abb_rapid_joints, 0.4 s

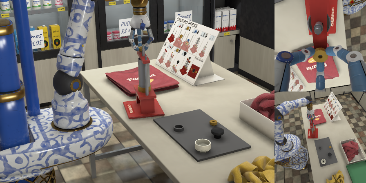R joints -19 15 12 89 -3 76 -103, 447 220 279, 0 0 -100, -71 71 0, 25, tips 0 -21 146, 19 10 146, -17 10 147. Torso joints 395. Camera -276 -1585 851, 33 87 -37, 93 -37 -4
MoveAbsJ [-19.5,15.1,12.4,89.0,-3.3,76.0,-102.7], vmax, fine, tool0;
g_MoveTo 25.4;
Set_thumb [0.0,-20.7,146.2];
Set_index [18.9,9.8,145.9];
Set_middle [-17.2,10.4,146.9];
Set_torso [395.3];

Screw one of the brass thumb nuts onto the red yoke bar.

MoveAbsJ [-24.2,14.8,6.5,89.1,-1.5,75.8,-54.1], vmax, fine, tool0;
g_MoveTo 10.7;
Set_thumb [-1.0,-6.7,139.2];
Set_index [3.9,0.8,137.9];
Set_middle [-0.2,-1.6,137.0];
